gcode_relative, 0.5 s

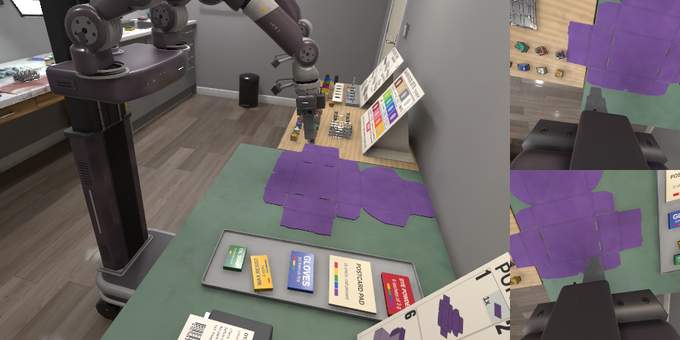R 611 -63 202, 18 0 -98, 0 -100 0, 0. L 554 182 218, 13 1 -99, 1 -100 0, 0. Base. Camera 662 -918 574, -20 84 -51, 96 26 5

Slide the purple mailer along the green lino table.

T1 G91 G1 X4.2 Y1.9 Z0.3 A0.0 B0.0 C0.0 S0.3
T2 G91 G1 X59.4 Y-64.1 Z-18.9 A-0.2 B-2.2 C-0.3 S0.1
